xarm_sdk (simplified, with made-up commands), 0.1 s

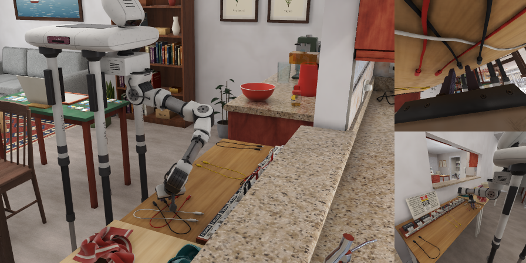R 525 -260 749, -53 46 -71, -65 -76 0, 24. Base. Camera 1321 -1523 1564, -43 84 -33, 89 45 -1
arm.set_servo_cartesian([525.1, -259.6, 748.8, -180.0, 44.8, -40.8])
arm.set_gripper_position(183)
base.move(0.0, 0.0, 0.0)

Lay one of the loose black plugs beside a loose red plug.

arm.set_servo_cartesian([520.4, -254.8, 736.9, -179.9, 44.9, -40.4])
base.move(-0.1, 0.0, 0.0)
